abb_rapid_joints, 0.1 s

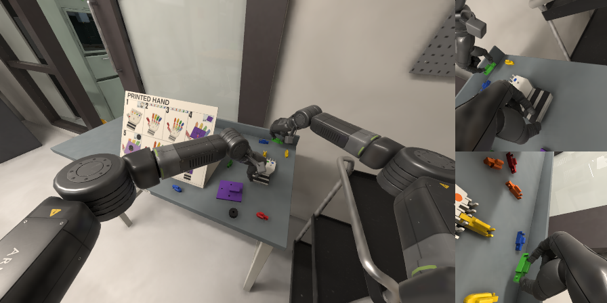R joints 95 53 -88 65 80 -45 -30, 692 -431 60, 28 -39 -88, 81 59 0, 15, tips 15 25 124, 15 67 125, 7 44 65, -10 41 58, -21 40 53. L joints 96 -9 -94 63 88 -49 5, 506 -232 26, 0 -1 -100, -37 93 -1, 5, tips 15 -32 125, 15 -62 125, 6 -44 74, -10 -40 66, -21 -40 60. Torso joints 213. Base. Head -14 32. Camera 142 -24 471, 76 -20 -62, -24 -97 3
T_ROB_R: MoveAbsJ [95.4,52.6,-88.4,65.2,79.9,-45.0,-29.9], vmax, fine, tool0;
T_ROB_R: g_MoveTo 15.1;
T_ROB_R: Set_thumb [15.3,25.2,124.2];
T_ROB_R: Set_index [15.3,66.6,124.7];
T_ROB_R: Set_middle [6.8,43.9,65.4];
T_ROB_R: Set_ring [-9.9,41.1,58.5];
T_ROB_R: Set_little [-21.2,40.4,52.9];
T_ROB_L: MoveAbsJ [96.2,-8.6,-94.0,63.3,87.9,-48.8,4.9], vmax, fine, tool0;
T_ROB_L: g_MoveTo 5.4;
T_ROB_L: Set_thumb [14.8,-32.4,124.6];
T_ROB_L: Set_index [15.4,-61.8,125.1];
T_ROB_L: Set_middle [6.3,-43.7,74.4];
T_ROB_L: Set_ring [-9.9,-40.2,66.2];
T_ROB_L: Set_little [-21.5,-39.5,59.9];
Set_torso [212.8];
Set_base [0.0,0.0,0.0];
Set_head [-13.8,31.6];

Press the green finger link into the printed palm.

T_ROB_R: MoveAbsJ [93.7,50.0,-85.3,70.1,57.7,-55.4,1.4], vmax, fine, tool0;
T_ROB_R: g_MoveTo 0.0;
T_ROB_R: Set_thumb [15.3,33.8,122.3];
T_ROB_R: Set_index [16.3,59.2,122.8];
T_ROB_R: Set_middle [6.8,44.8,63.8];
T_ROB_R: Set_ring [-9.9,42.1,57.0];
T_ROB_R: Set_little [-20.7,40.5,52.8];
T_ROB_L: MoveAbsJ [95.9,-8.8,-94.2,62.9,88.0,-49.0,4.5], vmax, fine, tool0;
T_ROB_L: g_MoveTo 6.5;
T_ROB_L: Set_thumb [15.6,-32.5,125.0];
T_ROB_L: Set_index [14.3,-64.4,126.5];
T_ROB_L: Set_middle [6.2,-43.3,74.0];
T_ROB_L: Set_ring [-9.9,-40.3,66.2];
T_ROB_L: Set_little [-21.2,-39.5,60.0];
Set_base [-0.2,0.0,0.0];
